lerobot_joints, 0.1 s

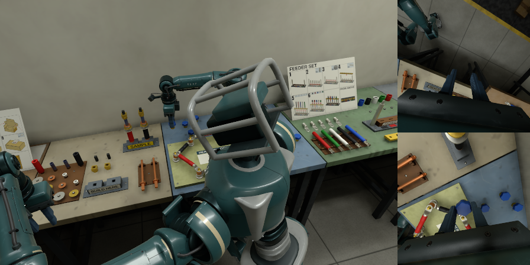R joints 115 33 -109 79 -69 88 3, 534 -190 146, 1 0 -100, 64 -77 0, 34. L joints 153 72 -124 92 109 -116 -7, 371 449 267, -1 -1 -100, 43 90 -1, 33. Torso joints 270. Base. Camera -190 444 822, 52 -59 -62, -78 -62 -6
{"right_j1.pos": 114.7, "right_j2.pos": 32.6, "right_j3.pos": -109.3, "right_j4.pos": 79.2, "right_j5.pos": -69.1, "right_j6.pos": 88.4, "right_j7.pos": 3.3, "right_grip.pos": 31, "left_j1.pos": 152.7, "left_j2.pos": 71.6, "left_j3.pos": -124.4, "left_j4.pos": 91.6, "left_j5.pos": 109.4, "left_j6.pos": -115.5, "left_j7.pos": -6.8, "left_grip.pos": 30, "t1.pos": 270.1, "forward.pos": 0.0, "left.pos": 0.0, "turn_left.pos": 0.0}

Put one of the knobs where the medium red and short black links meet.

{"right_j1.pos": 115.9, "right_j2.pos": 32.4, "right_j3.pos": -108.1, "right_j4.pos": 91.4, "right_j5.pos": -68.4, "right_j6.pos": 85.8, "right_j7.pos": 15.3, "right_grip.pos": 20, "left_j1.pos": 152.7, "left_j2.pos": 71.6, "left_j3.pos": -124.4, "left_j4.pos": 91.7, "left_j5.pos": 109.4, "left_j6.pos": -115.5, "left_j7.pos": -6.8, "left_grip.pos": 30, "t1.pos": 270.1, "forward.pos": 0.0, "left.pos": 0.0, "turn_left.pos": 0.0}
